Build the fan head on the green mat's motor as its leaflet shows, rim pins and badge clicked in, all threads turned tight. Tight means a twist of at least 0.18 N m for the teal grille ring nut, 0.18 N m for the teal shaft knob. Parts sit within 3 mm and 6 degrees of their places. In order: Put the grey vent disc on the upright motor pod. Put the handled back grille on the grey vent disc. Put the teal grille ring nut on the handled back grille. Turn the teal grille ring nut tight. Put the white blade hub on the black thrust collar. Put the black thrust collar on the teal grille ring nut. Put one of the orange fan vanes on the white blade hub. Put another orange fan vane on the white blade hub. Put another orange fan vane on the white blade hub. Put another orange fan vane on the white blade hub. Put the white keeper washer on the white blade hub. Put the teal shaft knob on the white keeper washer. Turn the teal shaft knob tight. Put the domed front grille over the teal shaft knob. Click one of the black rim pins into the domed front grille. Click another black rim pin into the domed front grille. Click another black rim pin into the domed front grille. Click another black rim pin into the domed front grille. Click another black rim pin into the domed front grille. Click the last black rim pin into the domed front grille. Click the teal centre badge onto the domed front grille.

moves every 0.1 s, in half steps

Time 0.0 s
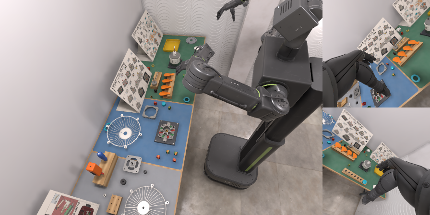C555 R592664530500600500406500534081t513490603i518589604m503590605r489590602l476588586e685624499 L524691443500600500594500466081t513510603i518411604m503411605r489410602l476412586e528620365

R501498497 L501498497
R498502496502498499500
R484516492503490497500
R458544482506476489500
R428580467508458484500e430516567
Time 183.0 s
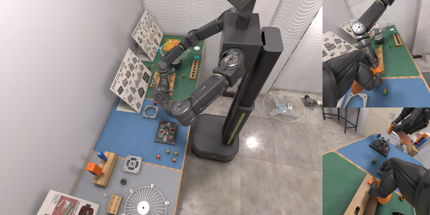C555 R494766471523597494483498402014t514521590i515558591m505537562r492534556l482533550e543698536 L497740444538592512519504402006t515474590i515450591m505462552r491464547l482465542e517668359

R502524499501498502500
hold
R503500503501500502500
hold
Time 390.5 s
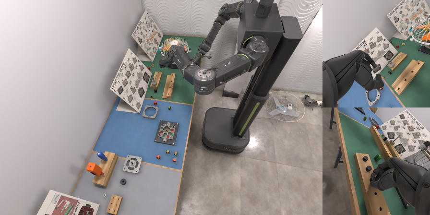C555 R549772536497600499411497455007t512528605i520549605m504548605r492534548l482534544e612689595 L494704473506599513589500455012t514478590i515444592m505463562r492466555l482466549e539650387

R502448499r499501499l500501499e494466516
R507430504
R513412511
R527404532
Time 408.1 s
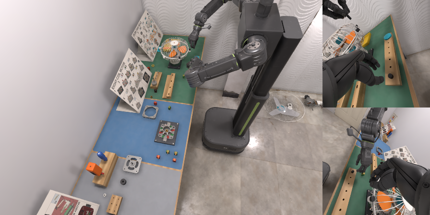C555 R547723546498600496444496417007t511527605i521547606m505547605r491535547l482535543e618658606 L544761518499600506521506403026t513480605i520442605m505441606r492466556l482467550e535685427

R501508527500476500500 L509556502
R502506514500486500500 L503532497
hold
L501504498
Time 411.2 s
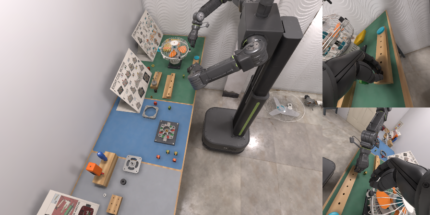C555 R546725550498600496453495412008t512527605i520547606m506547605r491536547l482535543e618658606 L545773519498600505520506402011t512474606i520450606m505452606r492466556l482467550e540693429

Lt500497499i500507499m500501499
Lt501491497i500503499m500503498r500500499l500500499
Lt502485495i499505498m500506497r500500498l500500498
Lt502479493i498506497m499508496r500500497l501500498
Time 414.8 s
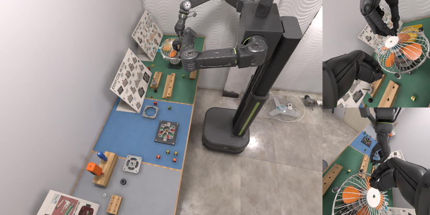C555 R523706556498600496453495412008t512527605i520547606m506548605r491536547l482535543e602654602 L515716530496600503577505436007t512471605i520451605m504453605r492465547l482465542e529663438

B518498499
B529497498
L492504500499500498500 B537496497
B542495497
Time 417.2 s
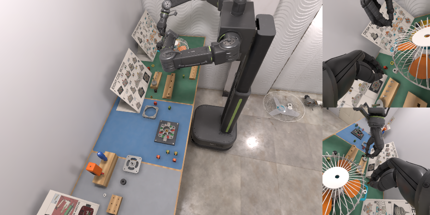C555 R487709569499600495453495412008t512527605i520547606m506548605r491536547l482535543e568656609 L486721532496600503576505435007t512471605i521451605m506453606r491464547l482465542e501666440

R441588512 L487530437e502508448
R463602508502502501500t502516495m499493497 L494518464
R481600505e465542472
R495582504
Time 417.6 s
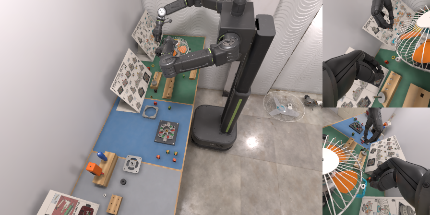C555 R479724571499600495452495412008t511527605i520547606m505547605r491536547l482535543e560664604 L484725524496600503576505435007t513471605i521451605m505453605r491464547l482465542e501667433

R501560502
R501534498
hold
hold
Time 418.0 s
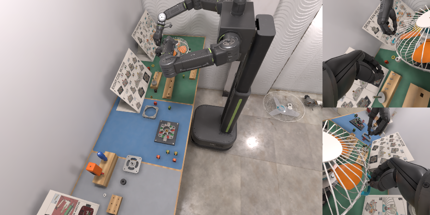C555 R478732571499600496452496413008t511527605i520547606m505547605r491536547l482535543e558667602 L484725524497600503576504435007t513471605i521451605m505453605r491464547l482465542e501667433

L501498498
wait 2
R502500499
R502504499499500502500
R503508497497500503500
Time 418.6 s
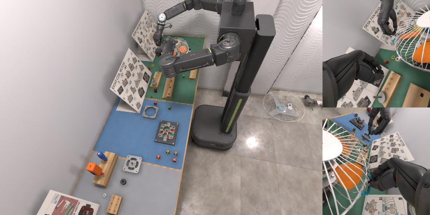C555 R478733572498600496452495412008t511527605i520547606m505547605r491536547l482535543e558667602 L484725524497600503576504435007t513471605i521451605m505453605r491464547l482465542e501667433

R503508497
R503508497
hold
hold
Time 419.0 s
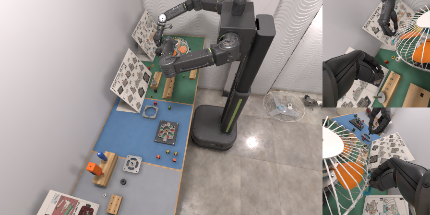C555 R478734571497600494452494413008t511527605i520547606m505547605r491536547l482535543e559668602 L484725524496600503576504435007t513471605i521451605m505453605r491464547l482465542e501667433

hold
hold
R501504498
R501508498
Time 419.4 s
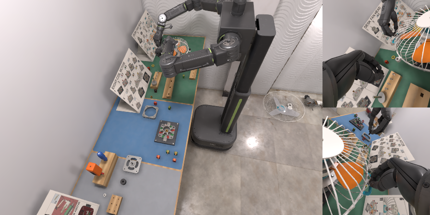C555 R478734571497600494452494413008t511527605i520547606m505547605r491536547l482535543e559669602 L484725524497600503576504435007t513471605i521451605m505453605r491464547l482465542e501667433

R501512498
R501514498
R501516498
R502518499
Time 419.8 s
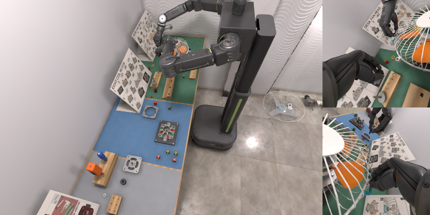C555 R478736571497600494452494413007t511527605i520547606m505547605r491536547l482535543e558669602 L484725524496600503576504435007t513471605i521451605m505453605r491464547l482465542e501667433

R504518499
R504520499
hold
hold
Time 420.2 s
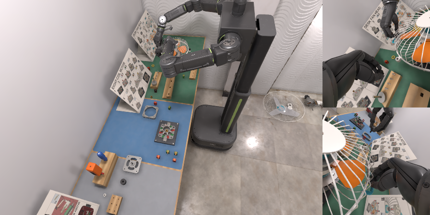C555 R478737571497600494452494413007t511527605i520547606m505547605r491536547l482535543e558670601 L484725524496600503576504435007t513471605i521451605m505453605r491464547l482465542e501667433

hold
R502504499
R502498499t502512496i499493497m500495498
Rt501504499i500498499m500498499
Rt500499500i500501500m500501500
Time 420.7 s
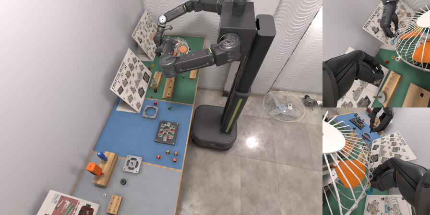C555 R478737571497600495452494413008t511527605i520547605m505547605r491536547l482535543e558670601 L484725524497600503576504435007t513471605i521451605m505453605r491464547l482465542e501667433

Rt500499500i499501500
Rt500498500i499502500m500502500
Rt500498500i499502500m500502500
Rt500494500i500507500m500506500r500499501l500500501
Rt501496500i500508499m500508500l500499503
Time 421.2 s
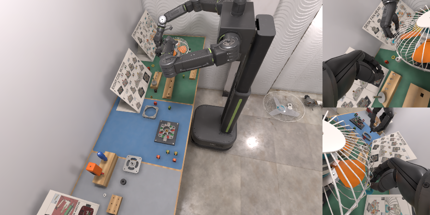C555 R478737572497600495452494413015t511524605i519552606m505551605r491536547l482535543e558670602 L484725524497600503576504435007t513471605i521451605m505453605r491464547l482465542e501667433

Rt501498499m500506500r500500504 Lt503484495i497512495
R503496497t501500500i500502500r500499503l501498504
Rt501501500r500499506l500500503
hold
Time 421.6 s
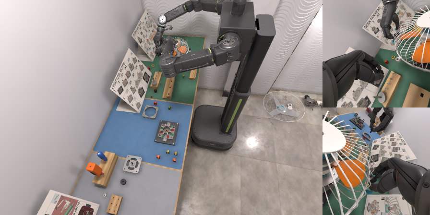C555 R478737572497600495452494413023t512521604i520557605m505557605r492534551l482533547e558670602 L484725524497600503576504435007t513472605i520451605m505453605r491464547l482465542e501667433

Rl500500501
Rr500500502l500500501
hold
hold
R501486498l501500501 L506498515
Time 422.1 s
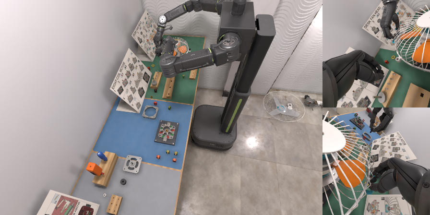C555 R478737572497600494452494413022t512522605i520557606m505557605r492534555l481534549e558670602 L484725524497600503576504435007t513472605i520451605m505454605r491464547l482465542e501667433

R501472498 L509498533
R502452499 L515500560
R504440499l500499501 L519504576
R504440499e500470508 L519516576
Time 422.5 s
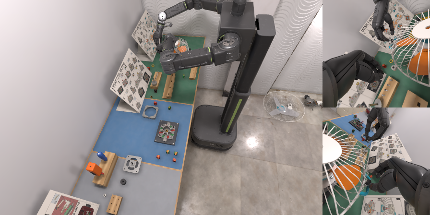C555 R478730572497600495452494413022t512522605i520557606m505557605r492534555l482533550e560667603 L485725533497600502576504435007t513472605i520451605m505454605r491464547l482465542e501669441

R503450497e502474506 L517530562
R501468498e496484501 L510538537
L507538517
L503526503
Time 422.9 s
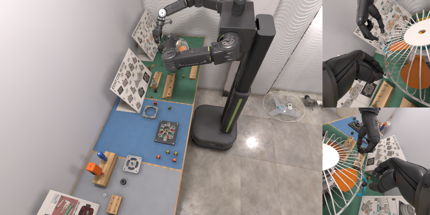C555 R478724572497600495452494413022t512522605i520557606m505557605r492534555l482533550e560663604 L487731541497600502576504435007t513472605i520451605m505454605r491464547l482465542e503672450

hold
hold
L503500497500502500500
hold
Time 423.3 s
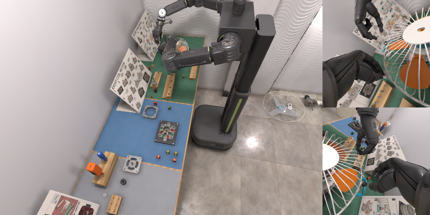C555 R478724572497600494452494413022t512522605i520557606m505557605r492534555l482533550e560663604 L487732541497600503576504435007t513472605i520451605m505454605r491464547l482465542e504673450

L501500498
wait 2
L501500496501500502500
L501502496500500506500
L503504495498500509500t501484495i498511496m500505498
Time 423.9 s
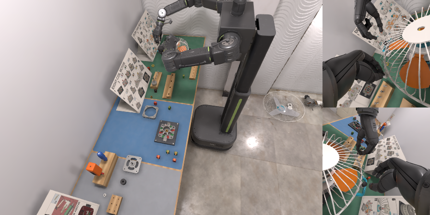C555 R478724572497600494452494413022t512522605i520557606m505557605r492534555l482533550e560663604 L487733541496600503576505435007t513472605i520451605m505454605r491464547l482465542e504674450

L503506495
L503506497499500504500
L501506498
L501506498e500496506
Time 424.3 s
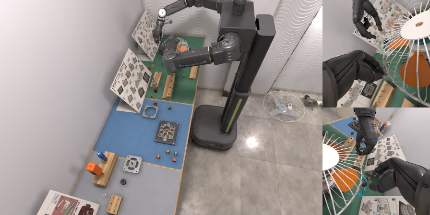C555 R478724572497600495452494413022t512522605i520557606m505557605r492534555l482533550e560663604 L487734541492600502575507435007t512472605i521451605m506453606r491464547l482465542e504674450

Le500496506
hold
hold
L501498498
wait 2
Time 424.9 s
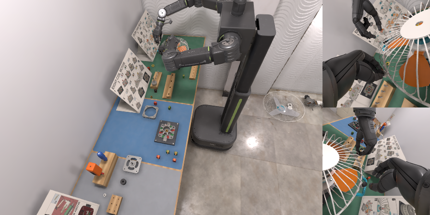C555 R478724572497600495452494413022t512522605i520557606m505557605r492534555l482533550e560663604 L487734541492600502575507435007t512472605i521451605m506453606r491464547l482465542e504674451

hold
hold
Lt503483494
L501502498
L501506498
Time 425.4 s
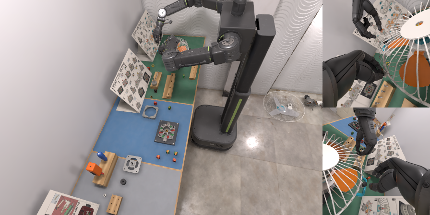C555 R478724572497600495452494413022t512522605i520557606m505557605r492534555l482533550e560663604 L487734541492600502575507435007t512472605i521451605m506453606r491464547l482465542e504674451

L501510498
L501514498498500501500
L501518498
L501518498
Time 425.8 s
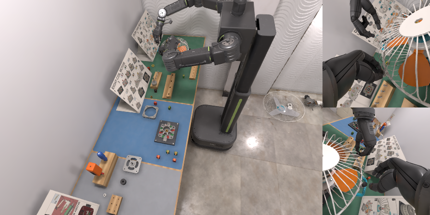C555 R479724572497600495452494413022t512522605i520557606m505557605r492534555l482533550e560663604 L487736541492600501575507435007t512472605i521451605m506453605r491464547l482465542e504674451

L501518498
L501520498
L501520498
hold
hold
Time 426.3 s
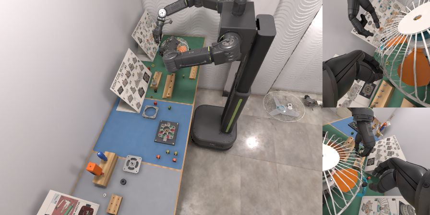C555 R479724572497600495452494413022t512522605i520557606m505557605r492534555l482533550e560664604 L487737541492600501575507435007t512472605i521451605m506453605r491464547l482465542e505675451

L501506496
L503498495t502488496i498508497m500504498
Lt501496499i499503499m500501499
Lt500501500i500499500m500499500
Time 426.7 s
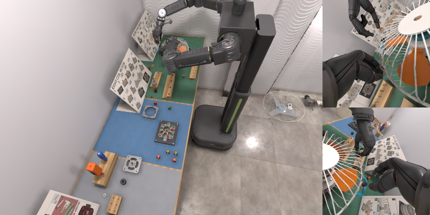C555 R478724572497600494452494413022t512522605i520557606m505557605r492534555l482533550e560664604 L487737541492600501575507435008t513473605i521450605m506453605r491464547l482465542e504675451

Lt500501500i500499500m500499500
Lt500502500i500498500m500498500
Lt500502500i500498500m500498500
Lt500505500i500495500m500492500r500501501l500501501
Li499494500m500490500l501502502
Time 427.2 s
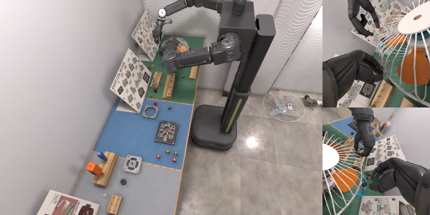C555 R478724572497600495452494413022t512522605i520557606m505557605r492534555l482533550e560663604 L487737541492600501575507435013t512475605i521447606m506451605r491464547l482465542e504675451

Lm500493500r500502505l500501503
Li499499500l501501505
Lm500501500
Lr500499503l500500503
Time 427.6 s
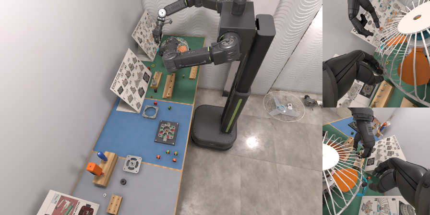C555 R478724572497600495452494413022t512522605i520557606m505557605r492534555l482533550e560663604 L487737541492600501575507435023t512478605i520443606m506443605r491466552l482467547e504675451

Lr500499503
Ll500500501
hold
L501498498r500501501
Ll500500501
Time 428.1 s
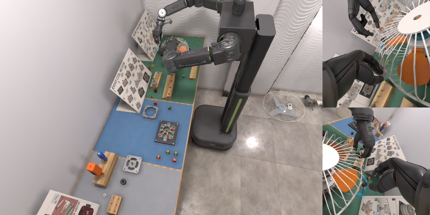C555 R478724572497600495452494413022t512522605i520557606m505557605r492534555l482533550e560663604 L487737541492600501575507435023t512479605i520444606m506444605r491466555l482467549e504675451

R509492504500502500500t500495500i500505500m500505500 L501490498
R520482513502506499500t500489500i500511500m500511500 L501480498
R538468531502510499500t500484500i500516500m500516500 L501462498
R557454548503516497500t500486500i500514500m500514500 L504446499l501501500
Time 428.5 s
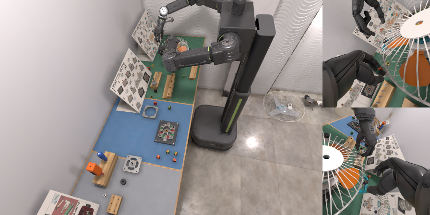C555 R482721575497600495448495414046t512510605i520569606m505569605r492534555l482533550e564662607 L487733541492600501575507435023t512479605i520444606m506444605r491466555l481466550e504674451

R577450561503518497500 L504440499
R594454567503518495500 L503444497e491468498
R606468566501516498500m500501500 L501460498e494474500
R615484561501512498500
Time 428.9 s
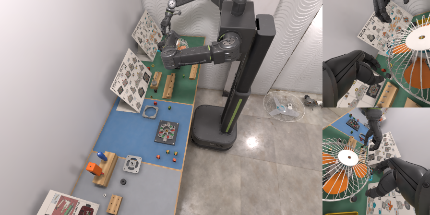C555 R498714587498600497440497420058t512504605i520575606m505575605r492534555l482533550e580657614 L487725541492600501575507435023t512479605i520444606m506444605r491466555l482467550e502669450

R621502555501508498500 L501490498
R624516551
R626524544
R627530537
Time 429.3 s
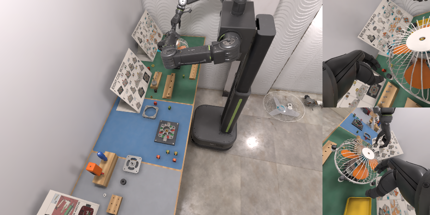C555 R518717596498600498437497422058t512504605i520575606m505575605r492534555l482533550e601655617 L487724541492600501575507435023t512479605i520444606m506444605r491466555l482467550e502668450

R628538527499500498500
R626546513
R623554493e584484483
R615562474e574490482 Le501504504
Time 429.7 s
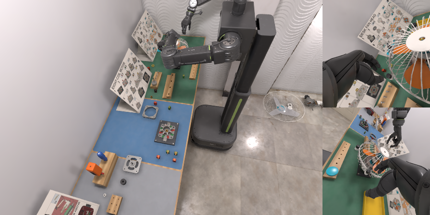C555 R539725598499600498437498422058t512504605i520575606m505575605r492534555l482533550e618652615 L488724541492600501575507435023t512479605i520444606m506444605r491466555l482467550e502668450

R604572456
R588580442
R572588432
R554594425499498498500
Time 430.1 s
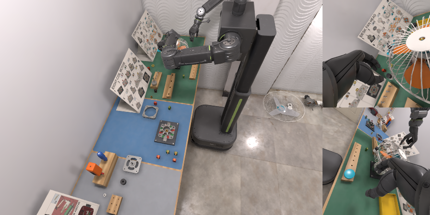C555 R554739589499600498437498422058t512504605i520575606m505575605r492534555l482533550e626651612 L488724541492600501575507435023t512479605i520444606m506444605r491466555l482467550e502669450

R538598421
R526600420
R516598429
R510594445
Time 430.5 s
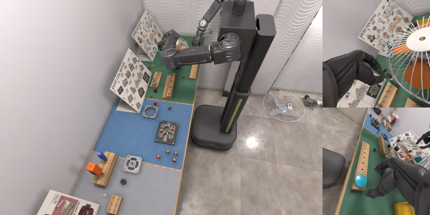C555 R558757576500600497438498422058t512504605i520575606m505575605r492534555l482533550e616656615 L487724541492600501575507435023t512479605i520444606m506444605r491466555l482467550e502669450

R507584465
R503568482
R504546493
hold
